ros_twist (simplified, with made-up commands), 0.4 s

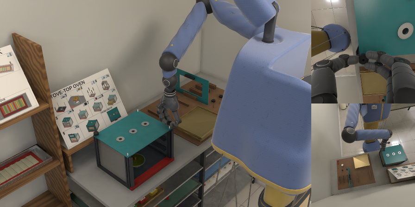R 542 2 242, 0 1 -100, 99 -14 0, 13, tips 0 -21 158, 15 16 160, -15 14 159. Base. Camera -581 1253 1440, 59 -60 -54, -72 -69 -2

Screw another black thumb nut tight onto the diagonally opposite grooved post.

twist: {linear: {x: -0.001, y: 0.000, z: -0.004}, angular: {x: -0.04, y: 0.05, z: 0.00}}
gripper: {position: 0.000}
thumb: {thumb_x: 0.000, thumb_y: 0.000, thumb_z: 0.000}
index: {index_x: 0.000, index_y: 0.000, index_z: 0.000}
middle: {middle_x: 0.000, middle_y: 0.000, middle_z: 0.000}
cmd_vel: {linear: {x: 0.000, y: 0.000}, angular: {z: 0.000}}
